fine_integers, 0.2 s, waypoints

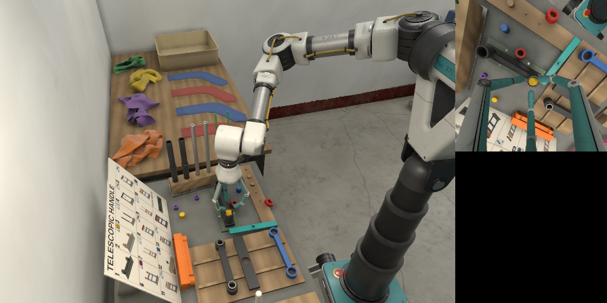R 552 -116 101, 1 -3 -100, -17 98 -3, 34, tips 0 -24 199, 20 11 199, -20 11 199. Base. Camera 610 594 951, -6 -76 -65, -100 10 -2
55157,-11564,10077,-2735,31226,-508,3355,0,-2362,19938,1995,1139,19932,-1993,1133,19947,0,0,0

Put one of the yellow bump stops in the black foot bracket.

55187,-11546,9976,-2599,31301,-47,3407,0,-2409,19944,1973,1135,19944,-1982,1132,19959,-7,4,-1
